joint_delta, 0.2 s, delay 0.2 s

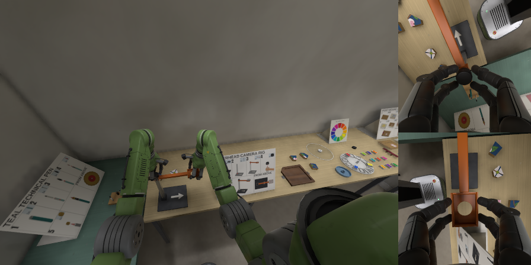R joints -1 -4 58 64 134 151 135, 525 -125 268, 4 26 -97, 99 -16 0, 46, tips 18 -31 146, 18 31 147, -18 31 146, -18 -31 146. L joints -15 8 64 42 117 152 100, 555 74 296, 0 0 -100, -85 52 0, 23, tips 18 20 147, 18 -19 146, -18 -20 147, -18 19 147. Torso joints 834. Base. Camera 115 -26 911, 73 -23 -64, -30 -95 0

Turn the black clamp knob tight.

R500500499500500500500485t500510498i500486496m500486497r500514497 L501512454552463543948501t500501499i500499500m500500500r500500500 B500500500
